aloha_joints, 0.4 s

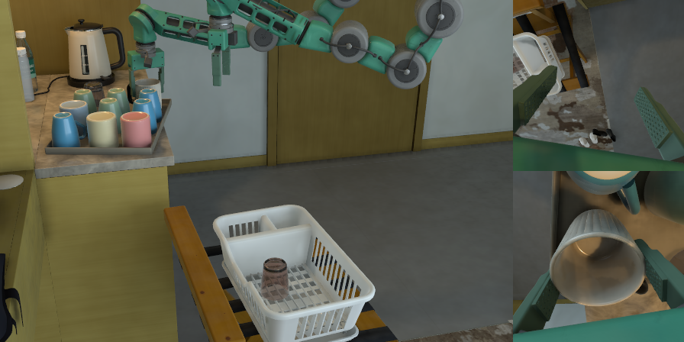R joints 18 36 37 32 130 127 22, 605 -453 905, 1 -8 -100, 100 6 1, 87. L joints -34 25 73 17 114 155 112, 480 -89 1038, 0 0 -100, -58 -82 0, 104. Torso joints 254. Base. Camera 1130 1554 1544, -38 -83 -42, -91 42 0
[-0.595, 0.444, 1.273, 0.301, 1.983, 2.713, 1.961, 1.00, 0.317, 0.623, 0.641, 0.550, 2.277, 2.223, 0.383, 0.84, 0.254, 0.000, 0.000, 0.000]

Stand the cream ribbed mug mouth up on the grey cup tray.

[-0.595, 0.444, 1.273, 0.301, 1.983, 2.713, 1.961, 1.00, 0.317, 0.621, 0.642, 0.551, 2.277, 2.224, 0.382, 1.00, 0.254, 0.000, 0.000, 0.000]
